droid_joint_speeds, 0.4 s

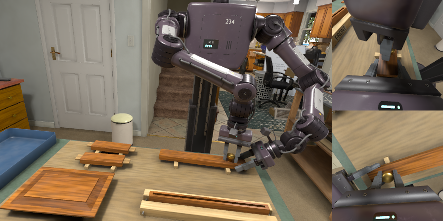R joints 72 1 -104 77 -71 -14 4, 408 56 59, 0 0 -100, -31 -95 0, 30. L joints 26 43 -54 80 -57 17 7, 408 86 35, -7 -82 -58, -100 8 0, 49. Torso joints 850. Base. Camera 1075 -174 495, -93 -4 -36, -6 100 5

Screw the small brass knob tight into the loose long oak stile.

[0.00, 0.00, 0.00, 0.00, 0.00, 0.00, -0.01, 0.62, 0.00, 0.00, 0.00, 0.00, 0.00, 0.00, 0.00, 0.65, 0.000, 0.000, 0.000, 0.000]
